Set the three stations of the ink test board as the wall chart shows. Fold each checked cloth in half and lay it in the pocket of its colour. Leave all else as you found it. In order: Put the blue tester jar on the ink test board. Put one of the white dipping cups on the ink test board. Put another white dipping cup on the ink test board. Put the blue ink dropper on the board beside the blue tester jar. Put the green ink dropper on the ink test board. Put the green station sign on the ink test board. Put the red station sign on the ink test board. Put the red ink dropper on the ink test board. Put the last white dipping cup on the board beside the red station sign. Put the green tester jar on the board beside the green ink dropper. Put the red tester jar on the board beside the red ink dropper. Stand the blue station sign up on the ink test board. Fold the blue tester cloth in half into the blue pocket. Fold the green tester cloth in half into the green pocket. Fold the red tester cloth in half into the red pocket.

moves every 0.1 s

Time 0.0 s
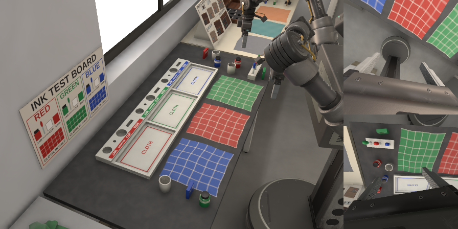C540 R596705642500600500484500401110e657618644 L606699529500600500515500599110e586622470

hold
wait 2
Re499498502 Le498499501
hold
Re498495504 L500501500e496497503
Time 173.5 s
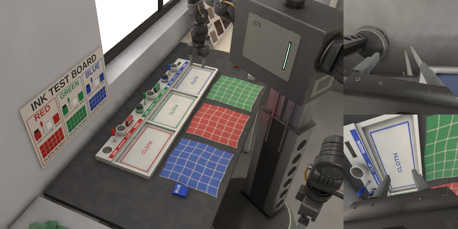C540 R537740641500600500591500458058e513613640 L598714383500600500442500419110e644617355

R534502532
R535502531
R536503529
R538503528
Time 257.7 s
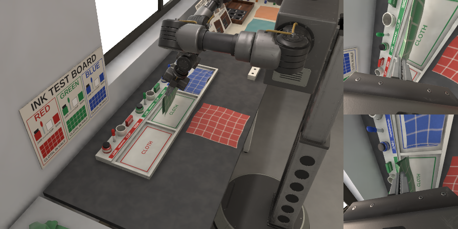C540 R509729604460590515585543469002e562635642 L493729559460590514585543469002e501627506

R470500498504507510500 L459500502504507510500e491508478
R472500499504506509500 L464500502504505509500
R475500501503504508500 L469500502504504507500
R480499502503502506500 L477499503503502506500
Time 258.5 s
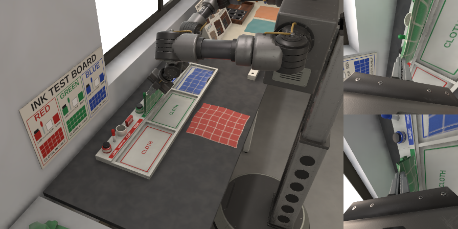C540 R493729604447582524574558466002e557638633 L473729561447582524574558466002e498632496

hold
hold
hold
R500500500
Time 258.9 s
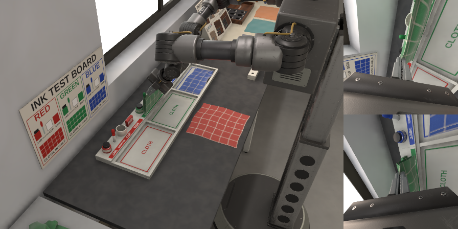C540 R492729604447581525574559466002e557638633 L473729561447581525574559466002e498633496

L500501500
R501503499500500501500 L501503499
R503506499 L502506499
R505510499 L504510498
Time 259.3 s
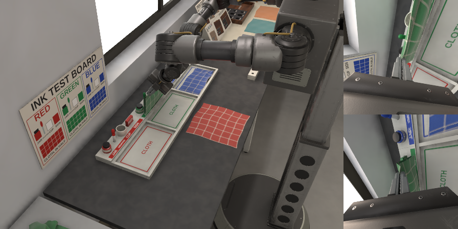C540 R493730604446581525573559466002e557639633 L473730561447581524574559466002e498634496

R506511498 L507512498
R508513496 L509512496
R511512495 L511512495
R513512494 L512512494
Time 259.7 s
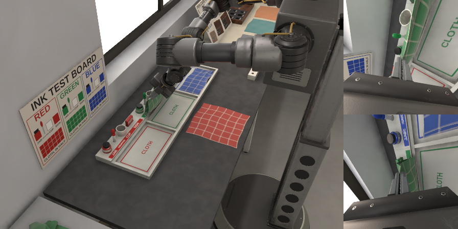C540 R496735603446581525573559466002e557643633 L476735560447581524574559466002e499637496

R513511494 L513511494
R513511494 L513510494
R513511494 L513511494
R512511495 L512512495e502508501
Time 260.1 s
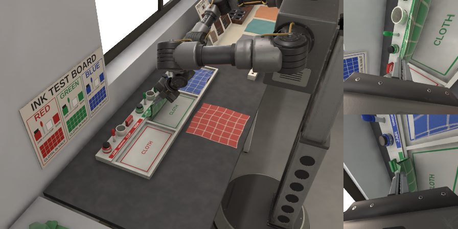C540 R501739600446581525573559466002e558647632 L481739557447581524574559466002e499641495

R512512495 L512512495e502509500
R512512495 L512512495e502514495
R512512494 L512512494e502518491
R511512494 L512512494
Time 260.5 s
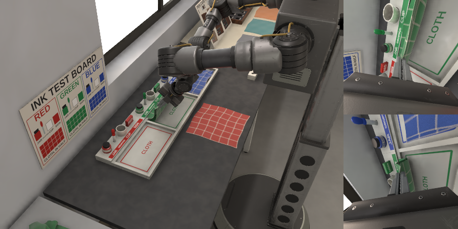C540 R505744599446581525573559466002e559650632 L486744555447581524574559466002e500646493

R512513494e501508497 L512513495
R512513495 L511512495
R512512495 L512513495
R512512495 L512512495
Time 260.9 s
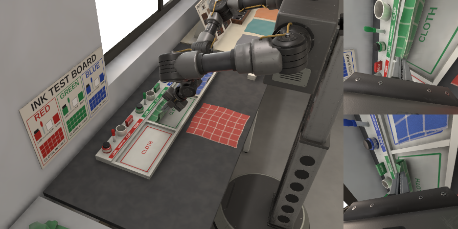C540 R510749596446581525573559466002e560654630 L490749553447581524574559466002e501651493

R512512495 L512512495
R511512495 L512512494
R512512494 L512512494
R512512494 L512512495
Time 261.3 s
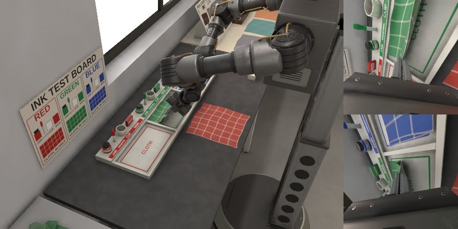C540 R515754594446581525573559466002e561658629 L495754551447581524574559466002e503655492

R512512495 L512512495
R512512495 L512512495e505515494
R512512495499500500500 L512512494e505517491
R511510495 L511510495
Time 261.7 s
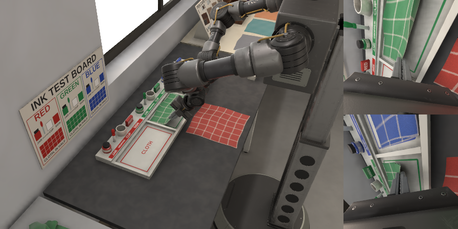C540 R519758592446581525573559466002e563662628 L499759549447581524574558466002e505660490

R510509496e501505496 L510508495
R507506497 L507506497
R505504498 L505505498
R504503498 L503503499
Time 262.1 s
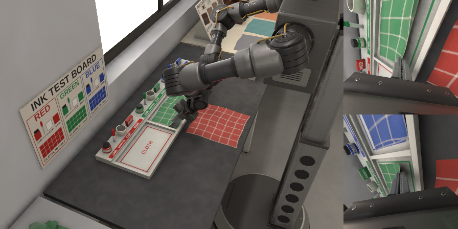C540 R522761591446581524573559466002e563664627 L502761548447581524574559466002e506663490

L502502499
hold
R500500500
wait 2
R499499500500500500510 L499499500500500500510
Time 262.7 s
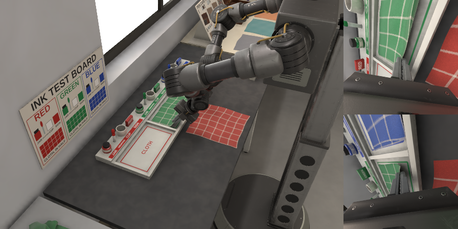C540 R523762590446581524573559466002e563664627 L503762548447581524574559466002e506663490

R499499500501500500513 L498498500500500500513
hold
R500500500
hold
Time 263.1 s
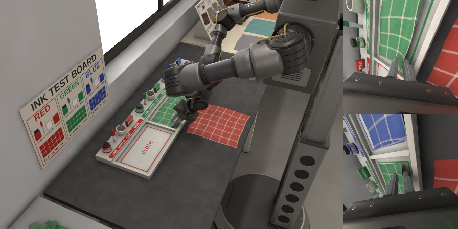C540 R522762590446581525573559467015e563664626 L502761547447581524574559466015e506663489

R500499500500500500504 L501499500500500500504
R501497500 L502497500
R503494499500500500505 L503494499500500500505
R504491498 L504492498
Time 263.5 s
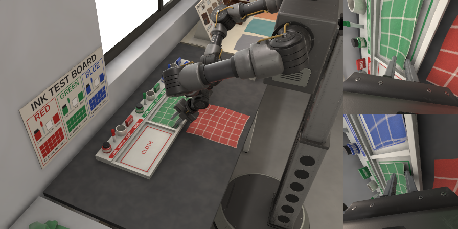C540 R523761590446581525573559467024e563664627 L503760547447581524574559466024e505663489

R506489497500500500506 L506489497500500500506
R507485497 L507485497
R509481496500500500505e502501503 L509481497500500500505
R511477495e502503501 L511477495
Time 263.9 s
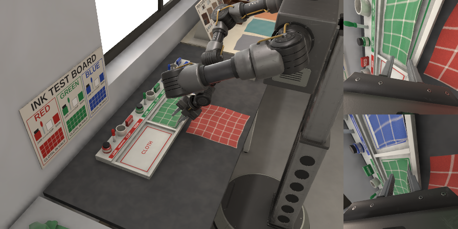C540 R526754589446581525574559467035e564664629 L506754546447581525574558466035e505662487

R511476495e502505498 L511476495
R507483496 L507483497500500501500
L503493499
R500499500500501500500
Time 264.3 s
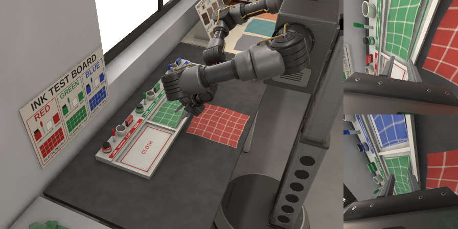C540 R529748588446581525574559467035e565665628 L509748545446581525573559466035e505663485

hold
L500500500
hold
R504501498499500498503 L504500499500500498503
